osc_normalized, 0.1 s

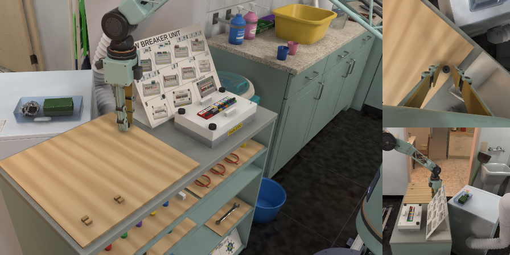R 883 412 869, 0 0 -100, 50 -87 0, 42. Base. Camera 84 1038 1511, 52 -65 -55, -75 -65 6

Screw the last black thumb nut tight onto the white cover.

[0.001, 0.001, -0.003, 0.000, 0.000, 0.000, 0.85, 0.000, 0.000, 0.000]
